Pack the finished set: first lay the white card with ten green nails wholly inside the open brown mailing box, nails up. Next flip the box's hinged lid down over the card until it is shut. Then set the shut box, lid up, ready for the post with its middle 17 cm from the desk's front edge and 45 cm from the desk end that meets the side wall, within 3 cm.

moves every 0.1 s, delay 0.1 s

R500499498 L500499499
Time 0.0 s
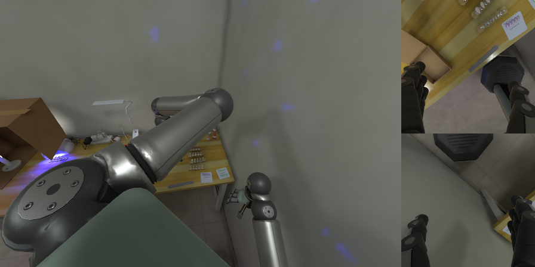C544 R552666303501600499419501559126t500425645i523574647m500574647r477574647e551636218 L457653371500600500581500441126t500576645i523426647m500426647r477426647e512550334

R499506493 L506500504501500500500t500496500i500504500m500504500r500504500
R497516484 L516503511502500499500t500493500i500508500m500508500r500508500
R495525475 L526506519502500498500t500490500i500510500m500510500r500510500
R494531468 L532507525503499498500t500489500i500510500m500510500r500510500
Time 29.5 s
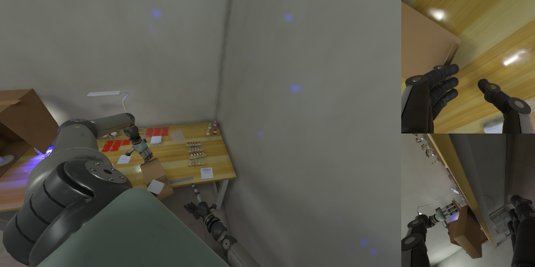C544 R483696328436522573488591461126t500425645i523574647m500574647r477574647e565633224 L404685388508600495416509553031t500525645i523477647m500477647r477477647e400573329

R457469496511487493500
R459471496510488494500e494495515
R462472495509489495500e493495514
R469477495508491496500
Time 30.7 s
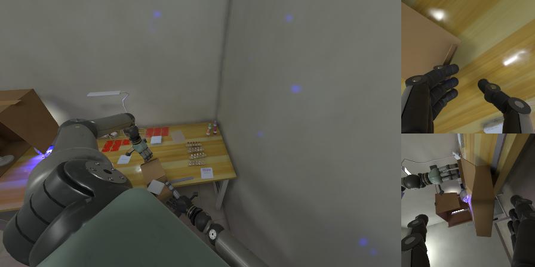C544 R461680325423517561505598479126t500425645i523574647m500574647r477574647e563630233 L404685388508600495416509553031t500525645i523477647m500477647r477477647e401573329

Re504493514
R496499502499500499500
R490498509497500498500e491493516
R487497512496500497500
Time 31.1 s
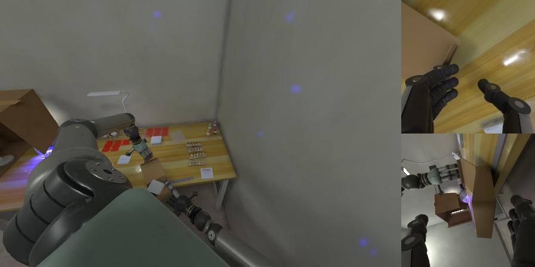C544 R458680327423520560507597477126t500425645i523574647m500574647r477574647e563627240 L404685388507600495416509553031t500525645i523477647m500477647r477477647e400573329

R488496511497500497500
R492495508498500498500
R496493504
R498492501499500500500
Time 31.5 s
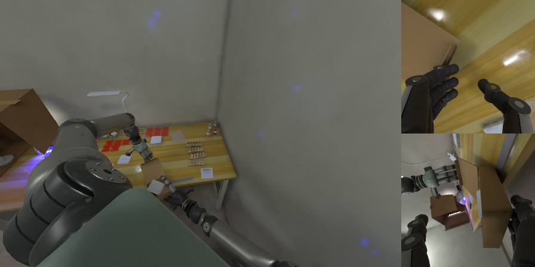C544 R455679331423524560509596474126t500425645i523574647m500574647r477574647e561625243 L404685388508600495416509553031t500525645i523477647m500477647r477477647e401573328

R498492501
R498493500
hold
hold
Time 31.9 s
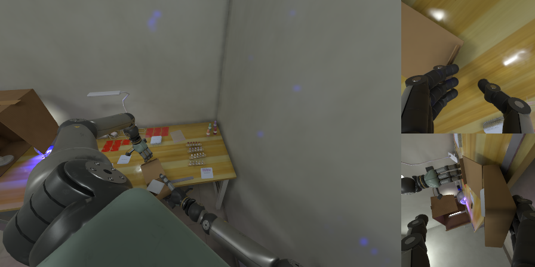C544 R454676332423524560509596473126t500425645i523574647m500574647r477574647e561624244 L404685388507600495416509553031t500525645i523477647m500477647r477477647e400573328

hold
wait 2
R501498498
hold
hold
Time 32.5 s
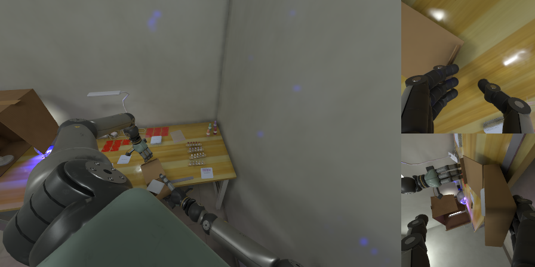C544 R454676332423524560509596473126t500425645i523574647m500574647r477574647e561624244 L404685388508600495416509553031t500525645i523477647m500477647r477477647e400573328

hold
L501488498502505501500
L502480497503510503500
R500499498 L507484491505515504500
L514494484506520505500
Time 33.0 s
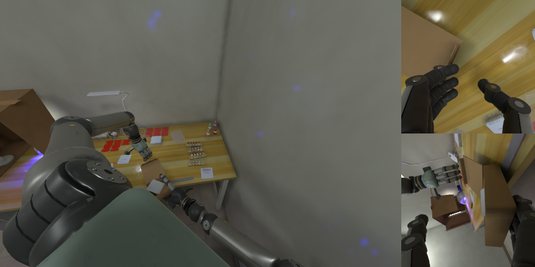C544 R454676332423524560509596473126t500425645i523574647m500574647r477574647e562624244 L404681388505600496419506559031t500525645i523477647m500477647r477477647e398569327

L517500481506521506500
L517503482506519505500
L512508487504514504500
L507512493503509502500
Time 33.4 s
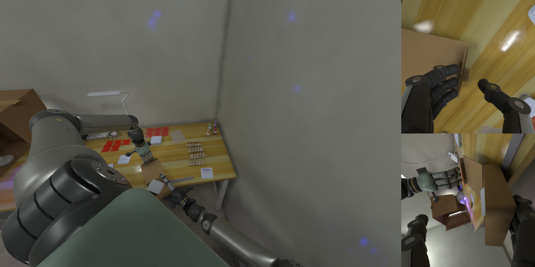C544 R454676332423524560509596473126t500425645i523574647m500574647r477574647e561624245 L411681381496600506443493582031t500525645i523477647m500477647r477477647e393561324

L503514497
L500513498
L499508499500500500500
hold
